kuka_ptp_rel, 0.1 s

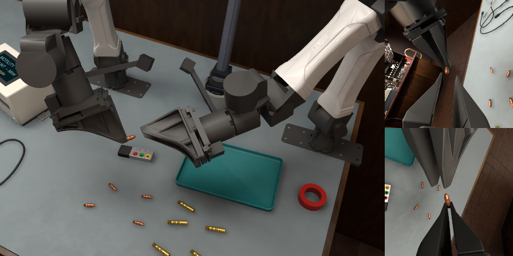R joints 22 8 83 63 72 78, 387 -66 221, 27 45 -85, 71 50 49, 6. L joints 40 -9 140 -31 82 110, 356 -29 220, 66 -72 -18, -38 -12 -92, 23. Camera 740 208 736, -61 -24 -75, -38 93 1

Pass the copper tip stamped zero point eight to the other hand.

R: GRIP(0.0)
L: PTP_REL {A1 0.00, A2 1.22, A3 -1.10, A4 0.14, A5 -0.31, A6 -0.16}
